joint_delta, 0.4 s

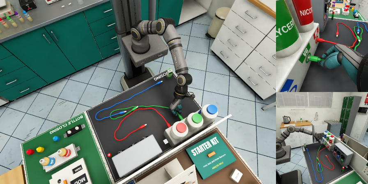R joints -23 48 -33 73 -8 37 122, 675 -48 45, 61 18 -77, -7 -96 -28, 0, tips 10 39 102, 15 43 104, 6 37 57. Torso joints 535. Base. Camera 840 -330 899, -43 14 -89, 43 90 -6

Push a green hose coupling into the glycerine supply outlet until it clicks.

R482488483529493472521511t503482503i497514500m499499503 B500500500
